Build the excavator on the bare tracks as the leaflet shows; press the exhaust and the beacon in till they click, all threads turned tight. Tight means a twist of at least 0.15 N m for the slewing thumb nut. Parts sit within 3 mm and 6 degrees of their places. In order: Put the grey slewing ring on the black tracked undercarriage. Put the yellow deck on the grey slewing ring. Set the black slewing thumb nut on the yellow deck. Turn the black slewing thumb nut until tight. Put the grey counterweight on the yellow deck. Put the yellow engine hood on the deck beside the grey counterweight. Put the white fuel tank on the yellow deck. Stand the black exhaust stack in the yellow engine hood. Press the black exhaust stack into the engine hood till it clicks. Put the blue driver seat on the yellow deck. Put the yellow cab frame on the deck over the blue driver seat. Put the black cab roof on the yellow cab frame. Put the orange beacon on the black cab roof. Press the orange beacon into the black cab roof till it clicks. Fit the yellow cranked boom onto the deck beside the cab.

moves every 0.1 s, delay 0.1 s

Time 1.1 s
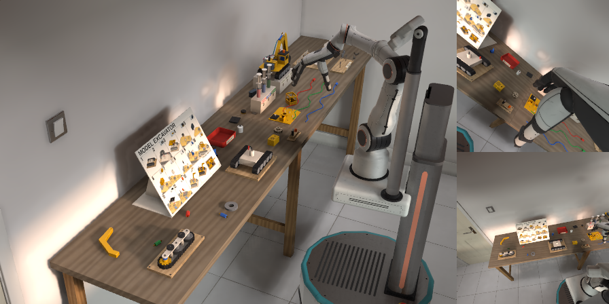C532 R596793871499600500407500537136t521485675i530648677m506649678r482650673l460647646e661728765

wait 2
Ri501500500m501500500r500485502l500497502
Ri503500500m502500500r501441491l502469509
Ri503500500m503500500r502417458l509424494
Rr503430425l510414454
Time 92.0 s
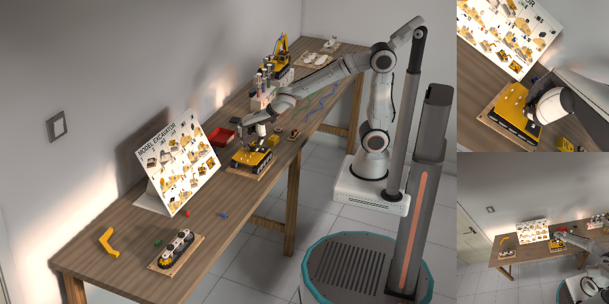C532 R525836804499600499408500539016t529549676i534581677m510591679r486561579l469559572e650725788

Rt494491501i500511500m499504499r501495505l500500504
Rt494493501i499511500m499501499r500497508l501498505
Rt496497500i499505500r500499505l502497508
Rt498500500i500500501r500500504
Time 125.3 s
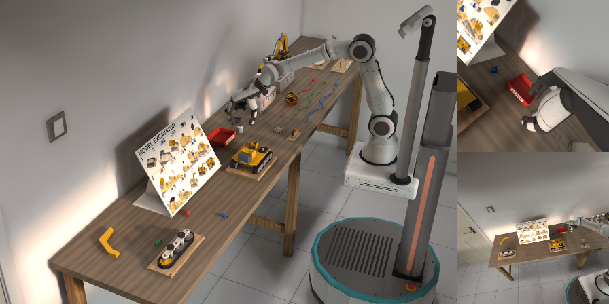C532 R515836864500600500402500519063t521524676i534609678m509608678r486557593l470556584e639731828

R498516542501495501500
R499519529501496501500
R500520518
R501513507500499501500i500499500
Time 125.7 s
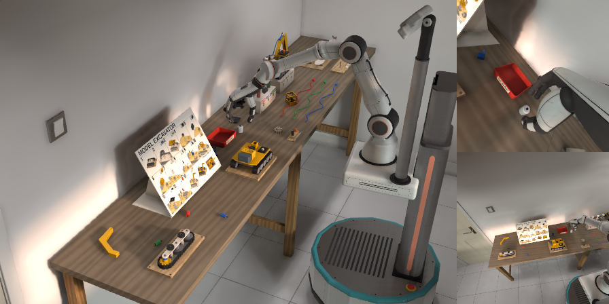C532 R514844880500600500401500512063t521524676i534609678m509608678r486557593l470556584e632736837

hold
hold
hold
R500507500
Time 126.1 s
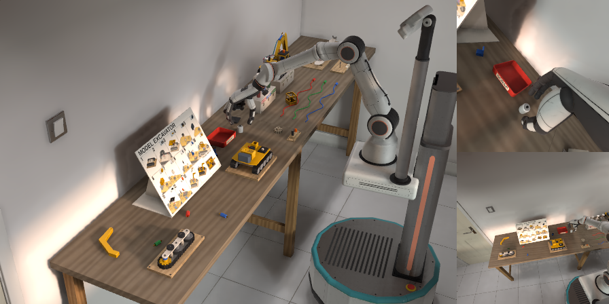C532 R514846882499600500401500511062t521524676i534608678m509608678r486557593l470556584e630737838

R499515500501500499500
R500519499
R500516499
R501509500
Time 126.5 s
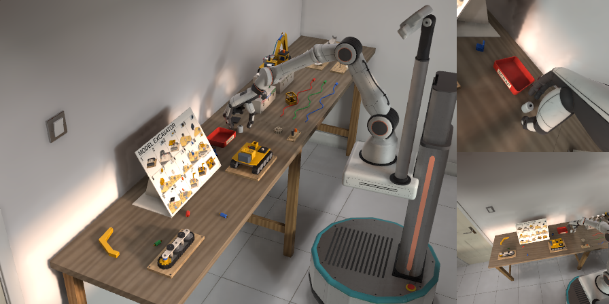C532 R513852882501600501401501511062t521524676i534608678m509608678r486557593l470556584e628739839

R501502500
hold
hold
Rt500503500i500497500m500498500
Rt500505500i500495500m500496500
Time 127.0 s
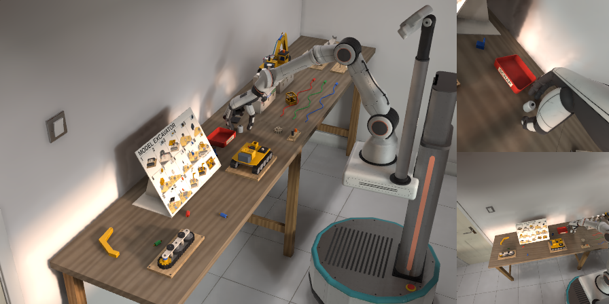C532 R513855882500600501401500511062t521525676i534608678m509608678r486557593l470556584e627739840

Ri500495500m500496500
Rt500504500i500495500m500496500
Rt500504500i500495500m500496500
Ri500495500m500496500
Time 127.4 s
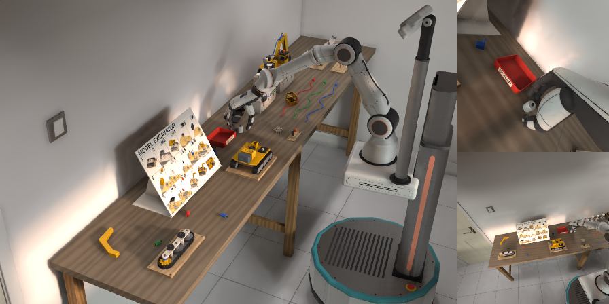C532 R513855882500600501401500511051t521530677i534601678m509603678r486557593l470556584e627739840

Rt500504500i500495500m500496500
Rt500504500i500495500m500496500
Rt500504500i500495500m500496500
Rt500504500i500495500m500496500
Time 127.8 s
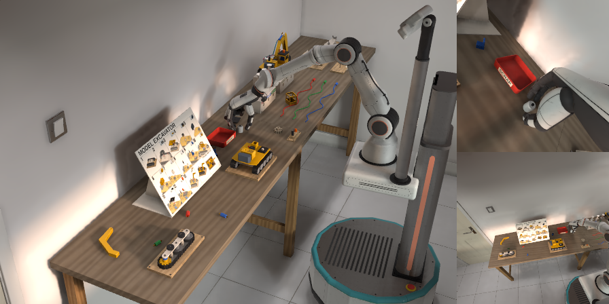C532 R513855882500600501401500511042t522534677i534595678m509599678r486557593l470556584e627739840

Rt500504500i500495500m500496500
Rt500504500i500495500m500496500
Rt500504500i500495500m500496500
Rt500505500i500495500m500496500
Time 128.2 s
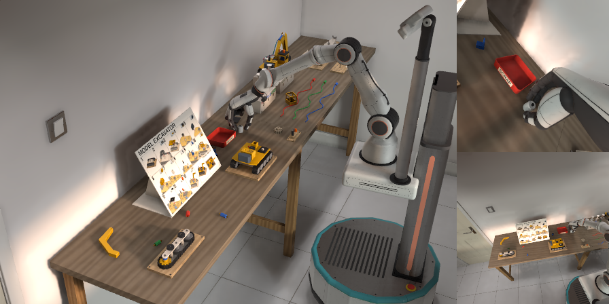C532 R513855882500600501401500511031t522539677i534589678m509594678r486557593l470556584e627739840

Rt500505500i500495500m500496500
Rt500505500i500495500m500496500
Rt499500500i499499500m500496501
Rm500496500
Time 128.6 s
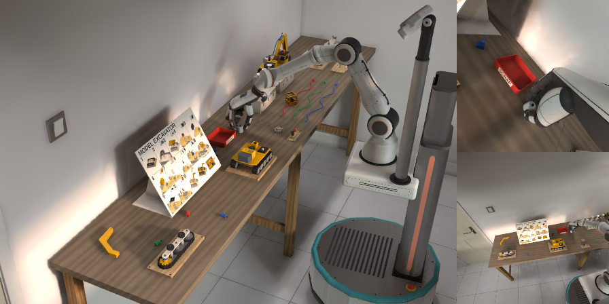C532 R513855882500600501401500511022t521543677i534584679m509589678r486557593l470556584e627739840

Rm500495500
Rt501506499i500497499m500499499
Rt501513497i499494498m500497498r500501497l500500498
Rt502517496i499492498m500496498r500500496l501500496
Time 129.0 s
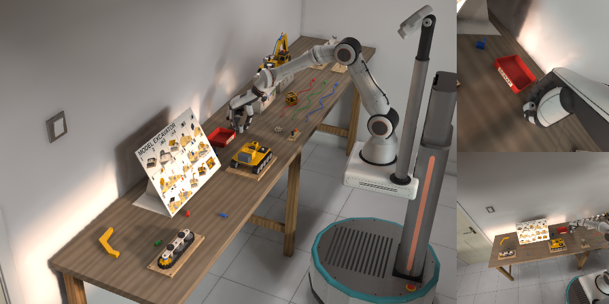C532 R513854882500600501401500511021t521542677i533584678m509585678r486557593l470556584e627739840

Rt501515496m500494498r500500496
Rr500500496l501501496
Rt502514496i498492497m500493497r500500496l501501496
Rr500501496
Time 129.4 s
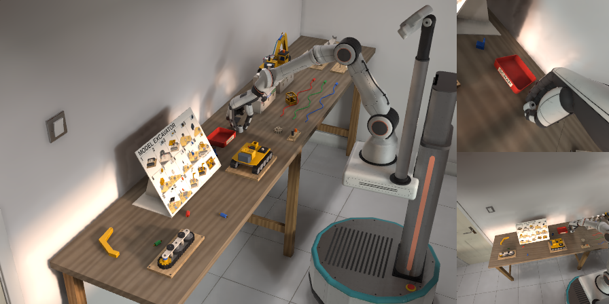C532 R513854882500600501401500511019t521545677i534583679m509586678r486557588l470556579e627739840

Rt502515496r499501496l500501497
R501497499i499491497m499493497r499501496l500501497
R501488497r499501496l500501497
R501479492500499501500t503516495r500501497l500501497
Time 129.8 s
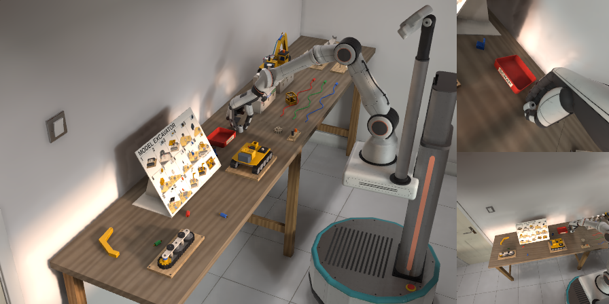C532 R513854881501600500401500511018t521544677i534583678m509586678r486558583l470558575e627739840

R502474477500495500500t503517495i498491497m500492497r500502498
R502474461500491499500t503518495r500502498l500501498
R501477451500488499500i498490497l500501499
R502482449499486500500t503519495r499502499
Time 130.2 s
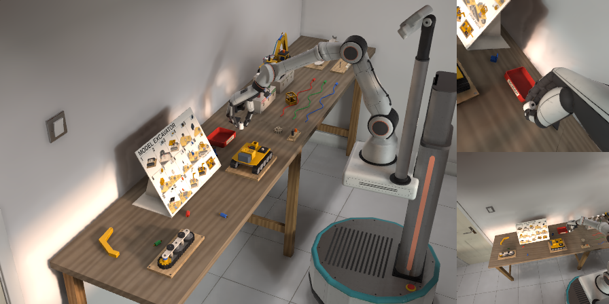C532 R514843869500600501400500502018t521545676i534583678m509586678r486560580l469559572e632735835

R503484447499485500500
R502483445499484499500m499491496
R502485447499484499500
R502485448499484499500
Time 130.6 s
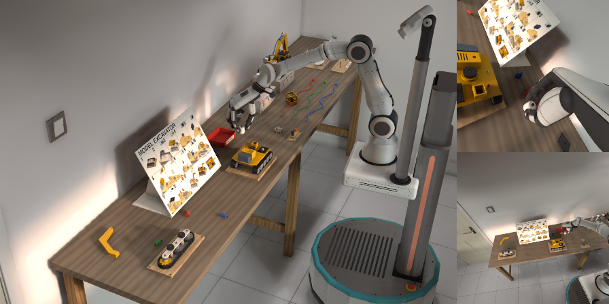C532 R514836846500600501402501479018t521545676i534583678m509586678r485561579l469559572e637732828

R502484447499485499500
R502485446499486499500
R502489447499486500500
R502494450499488500500
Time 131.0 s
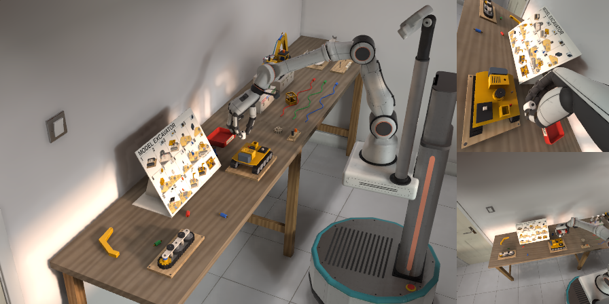C532 R515830822501600502409502458018t521545677i534583678m509586678r485561579l469559572e639731823

R502505464498491500500
R501513478498494500500i497489496
R501511491
hold
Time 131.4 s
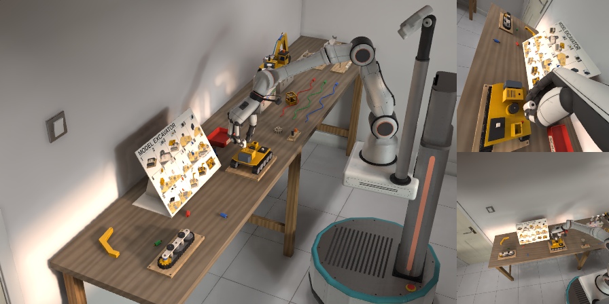C532 R515833809501600502415502448018t521545677i534583678m509585678r485561579l469559572e637731820

hold
hold
hold
hold
R500500500
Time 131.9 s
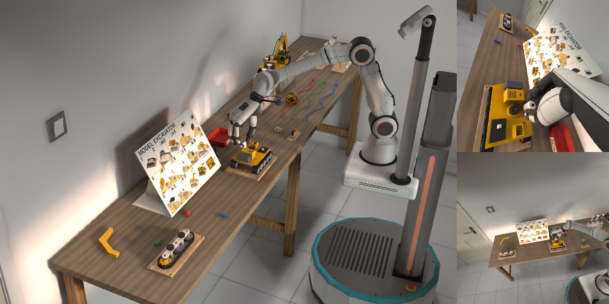C532 R515833808501600501415501448018t521545677i534583678m509585677r485561579l469559572e637732820

R500502499499500500500
R500504499
R501506500
R501508500
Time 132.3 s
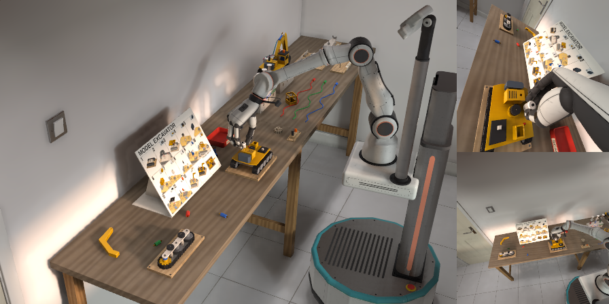C532 R514835808501600500415501448018t521545677i534583678m509585677r485561579l469559572e636732820

R501508500
hold
Rm500492497
hold
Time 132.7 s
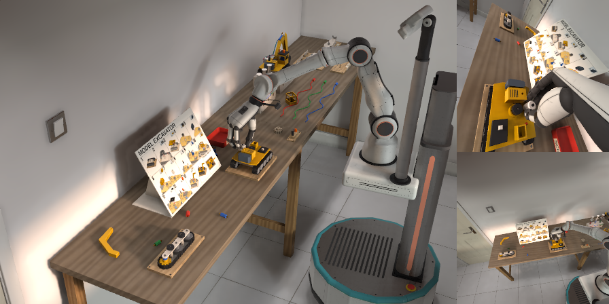C532 R514837808501600500415501448018t521545677i534583678m509585677r485561579l469559572e635732820

hold
Rt502510497i499494498m500496498
Rt500499500i500499500m499500500
Ri500501500m500501500
Rt500499500i500502500m500502500
Rt500499500i500503500m500502500
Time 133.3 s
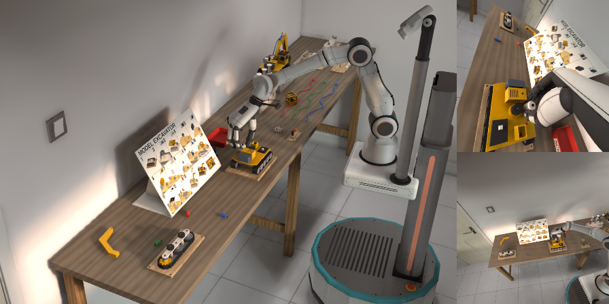C532 R514837808501600500415501448021t521542677i534583678m508586678r485561579l469559572e635732820

Rt500498500i500503500m500503500
Rt501495500i500509500m500506500r500497504l501498504
Rt501497500i500507500r501496505l500498504
Rt501499500r500497510l501497508
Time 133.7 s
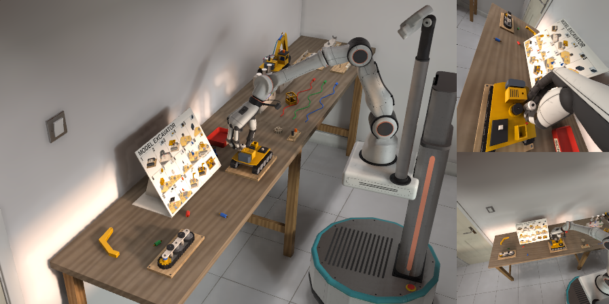C532 R514838808501600500415501448028t521540677i534588678m508590678r485560580l469559573e635732820

Rt500501500r500499507l500499505
Rr500499505l501499503
Rr500500503l501500502
R502495501r500500503l501500502
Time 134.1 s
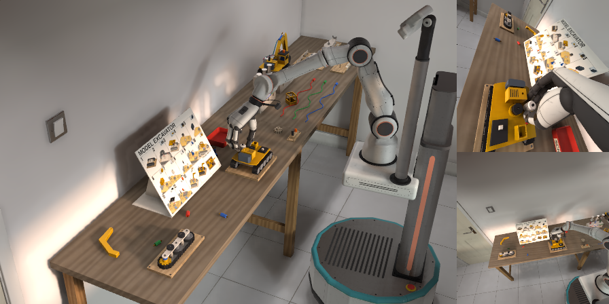C532 R514838808501600500415501448033t521539677i534593678m509593678r486557590l469556580e635732820

R502489501r500500503l501500502
R501482500r500500502l500500503
R501477500
R501480500
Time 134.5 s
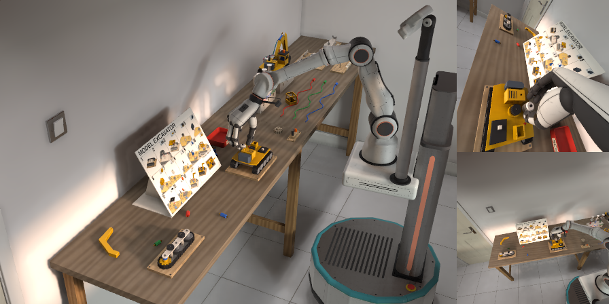C532 R514834808501600500415501448033t521539677i534593678m509593678r486557593l470556583e636732820

R501489501
Rl501499500
hold
hold
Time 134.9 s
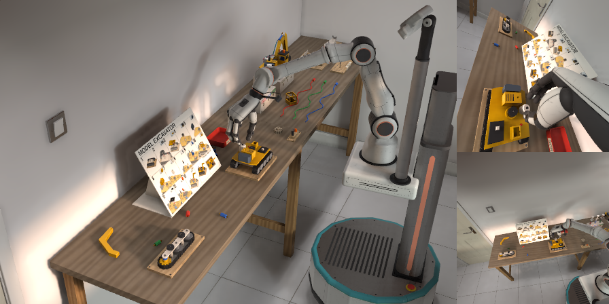C532 R514829808501600500415501448033t521539677i534593678m509593678r486557594l469556584e638731820

Rt500499500i500503500m500499500
Rt499488502i498516503m499490494
Rt499468503i494534503m499474468
Rt500457500i490545498m500472446
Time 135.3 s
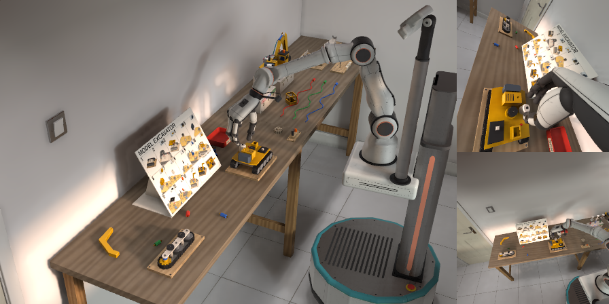C532 R514829808501600500415501448041t521532678i533604681m508586673r486557594l470555584e638731820

Rt501459496i491536495m500482446
Ri497521495m500495466
Ri497508498m501499484
Rm501500492
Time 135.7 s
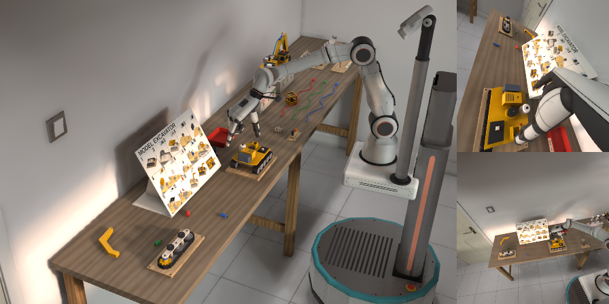C532 R514829808501600500415501448097t521486676i524647677m508562612r486557594l470555584e638731820

hold
Rt500499500
hold
hold
